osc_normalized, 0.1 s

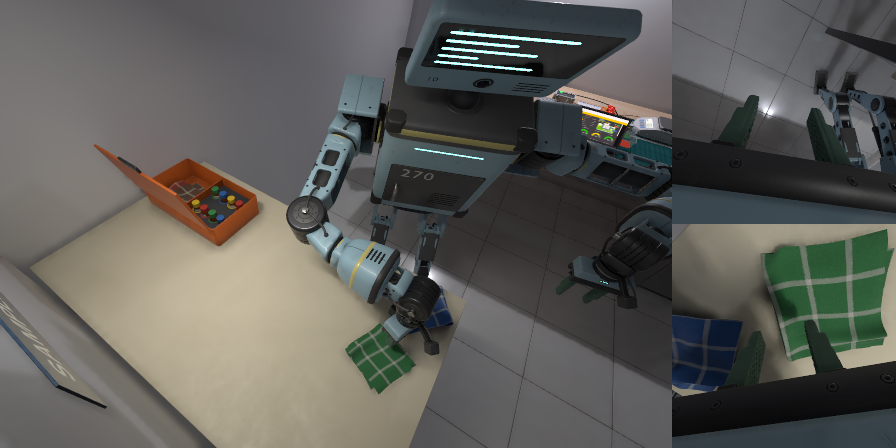R 501 -43 52, -1 -2 -100, 74 -67 1, 45. L 336 389 150, -6 2 -100, -18 -98 0, 54. Base. Camera 851 -185 831, -66 -8 -74, -19 98 6

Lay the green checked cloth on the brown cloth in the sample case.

[0.001, 0.000, -0.055, 0.000, 0.000, 0.000, 0.19, 0.000, 0.000, 0.000, 0.000, 0.000, 0.000, 0.01, 0.000, 0.000, 0.000]
